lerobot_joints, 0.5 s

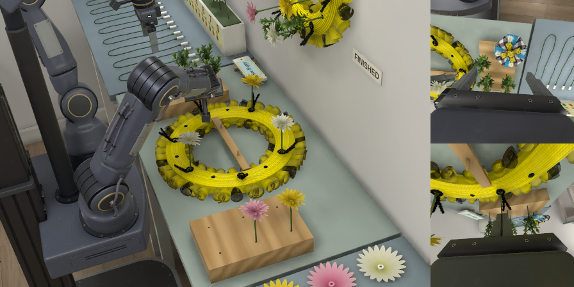R joints -11 30 22 109 22 25 -73, 418 101 119, 12 73 -68, -99 16 0, 1. L joints 2 -8 5 99 -19 90 2, 325 302 235, 0 0 -100, 0 100 0, 110. Torso joints 455. Base. Camera 59 -1426 1136, 19 77 -61, 94 -31 -10
{"right_j1.pos": -10.9, "right_j2.pos": 29.9, "right_j3.pos": 21.6, "right_j4.pos": 108.7, "right_j5.pos": 22.4, "right_j6.pos": 25.4, "right_j7.pos": -72.5, "right_grip.pos": 1, "left_j1.pos": 2.4, "left_j2.pos": -8.1, "left_j3.pos": 4.5, "left_j4.pos": 99.4, "left_j5.pos": -19.4, "left_j6.pos": 89.5, "left_j7.pos": 2.4, "left_grip.pos": 100, "t1.pos": 455.0, "forward.pos": 0.0, "left.pos": 0.0, "turn_left.pos": 0.0}

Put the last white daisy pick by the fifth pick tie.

{"right_j1.pos": -8.0, "right_j2.pos": 33.7, "right_j3.pos": 23.5, "right_j4.pos": 110.7, "right_j5.pos": 22.9, "right_j6.pos": 20.7, "right_j7.pos": -76.3, "right_grip.pos": 0, "left_j1.pos": 2.4, "left_j2.pos": -8.1, "left_j3.pos": 4.5, "left_j4.pos": 99.4, "left_j5.pos": -19.4, "left_j6.pos": 89.5, "left_j7.pos": 2.4, "left_grip.pos": 100, "t1.pos": 455.0, "forward.pos": 0.0, "left.pos": 0.0, "turn_left.pos": 0.0}
